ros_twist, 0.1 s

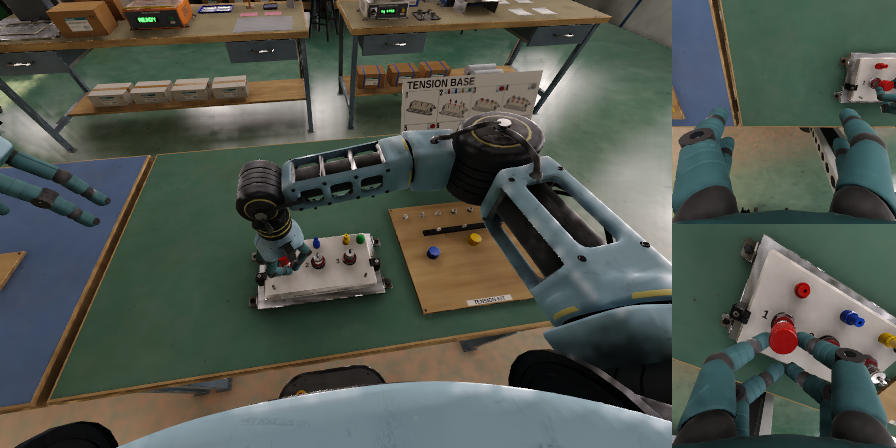R 372 64 96, 0 0 -100, 47 -88 0, 21, tips 18 -19 131, 19 18 131, -19 8 128, -19 -7 128. L 378 362 311, 0 0 -100, 0 -100 0, 112, tips 19 66 131, 19 -66 131, -19 -66 131, -19 66 131. Base. Camera 124 -8 570, 57 -8 -81, -13 -99 0

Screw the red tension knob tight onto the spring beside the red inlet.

right_twist: {linear: {x: -0.002, y: 0.036, z: 0.000}, angular: {x: 0.00, y: 0.00, z: -2.07}}
right_gripper: {position: 0.006}
right_thumb: {thumb_x: 0.000, thumb_y: 0.000, thumb_z: 0.000}
right_index: {index_x: 0.000, index_y: 0.000, index_z: 0.000}
right_middle: {middle_x: 0.000, middle_y: 0.000, middle_z: 0.000}
right_ring: {ring_x: 0.000, ring_y: 0.000, ring_z: 0.000}
left_twist: {linear: {x: 0.000, y: 0.000, z: 0.000}, angular: {x: 0.00, y: 0.00, z: 0.00}}
left_gripper: {position: 0.112}
left_thumb: {thumb_x: 0.000, thumb_y: 0.000, thumb_z: 0.000}
left_index: {index_x: 0.000, index_y: 0.000, index_z: 0.000}
left_middle: {middle_x: 0.000, middle_y: 0.000, middle_z: 0.000}
left_ring: {ring_x: 0.000, ring_y: 0.000, ring_z: 0.000}
cmd_vel: {linear: {x: 0.000, y: 0.000}, angular: {z: 0.00}}
